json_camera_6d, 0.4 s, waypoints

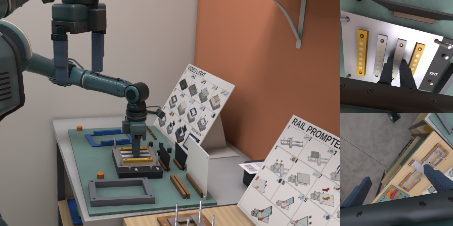R -164 -78 881, -4 96 27, 37 -24 90, 110. L -112 136 1571, -4 96 28, 22 28 -94, 15. Base. Camera 620, 4 -96 -28
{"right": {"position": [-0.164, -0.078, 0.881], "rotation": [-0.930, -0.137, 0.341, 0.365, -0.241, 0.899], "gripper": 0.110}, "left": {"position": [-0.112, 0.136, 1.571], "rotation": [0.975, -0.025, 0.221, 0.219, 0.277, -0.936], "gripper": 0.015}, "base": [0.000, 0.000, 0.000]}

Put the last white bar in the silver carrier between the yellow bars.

{"right": {"position": [-0.164, -0.078, 0.881], "rotation": [-0.930, -0.137, 0.341, 0.365, -0.240, 0.899], "gripper": 0.110}, "left": {"position": [-0.112, 0.137, 1.572], "rotation": [0.977, -0.022, 0.213, 0.210, 0.277, -0.937], "gripper": 0.030}, "base": [0.000, 0.000, 0.000]}
